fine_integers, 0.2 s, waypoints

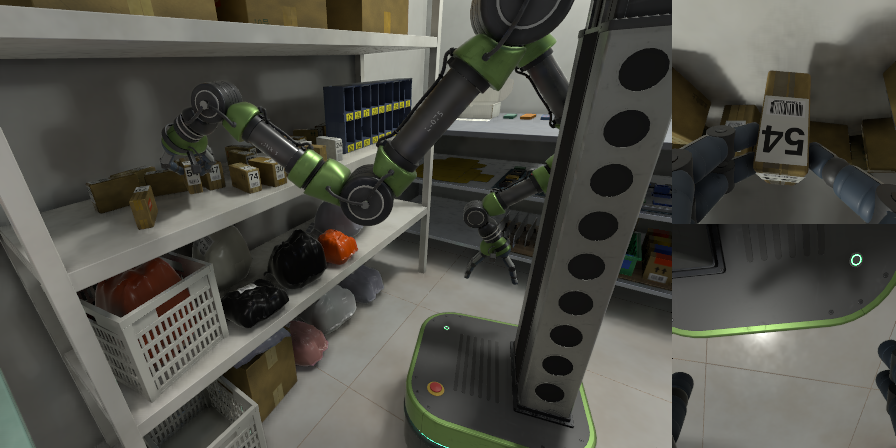R 32 -219 446, 0 0 -100, 100 0 0, 126, tips 0 -75 146, 12 74 147, -12 74 147. L 755 269 916, 55 -46 -70, 65 76 0, 27, tips 0 21 145, 12 -23 147, -12 -23 146. Base. Camera 102 866 1114, 38 -83 -41, -92 -39 -6
3206,-21861,44552,-22224,-22197,19,12610,0,-7485,14559,1151,7364,14674,-1151,7364,14674,75508,26872,91589,8213,22199,-3437,2694,0,2119,14489,1152,-2298,14662,-1151,-2272,14638,0,0,0

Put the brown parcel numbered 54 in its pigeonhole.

3185,-21858,44555,-22226,-22200,4,12610,0,-7483,14560,1152,7360,14675,-1151,7360,14675,72002,24355,95593,7161,22558,-2896,1241,0,886,14120,1151,-1246,14399,-1151,-1306,14391,-3,8,0
